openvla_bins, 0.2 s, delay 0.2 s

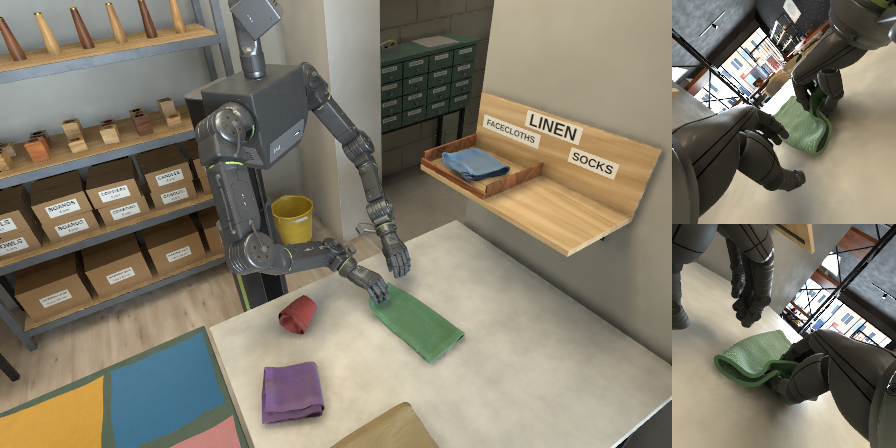R 133 214 1193, 47 82 32, 67 -10 -74, 6, tips 15 33 102, 18 51 105, 3 51 104, -11 48 103, -23 49 92. L 179 147 1246, 17 95 26, -23 -21 95, 45, tips 13 -10 104, 18 -68 105, 3 -68 105, -11 -69 102, -24 -70 92. Base. Camera 907, -8 -81 -58

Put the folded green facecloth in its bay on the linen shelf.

128 129 129 128 129 129 0 128 128 128 128 128 128 128 128 128 128 128 128 128 128 128 129 128 128 130 128 129 144 128 128 128 128 128 128 128 128 128 128 128 128 128 128 128 128 128 128
